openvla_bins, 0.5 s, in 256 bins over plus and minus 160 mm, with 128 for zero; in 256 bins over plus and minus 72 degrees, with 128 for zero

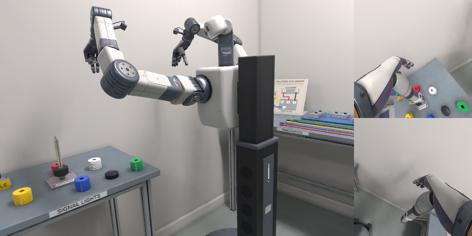R 16 -315 1465, 6 98 21, -63 -12 77, 96, tips 15 -12 123, 21 106 124, 4 106 125, -13 107 122, -28 104 102. L -330 -208 1083, 7 98 21, 63 12 -77, 95, tips 15 8 124, 23 -101 125, 6 -102 125, -10 -40 67, -21 -39 60. Base. Camera 1261, -6 -98 -21

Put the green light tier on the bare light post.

128 128 128 128 128 128 255 128 128 128 128 128 128 128 128 128 128 128 128 128 128 128 161 190 126 134 135 119 203 128 127 128 129 132 128 128 129 128 128 128 127 128 128 128 128 128 128
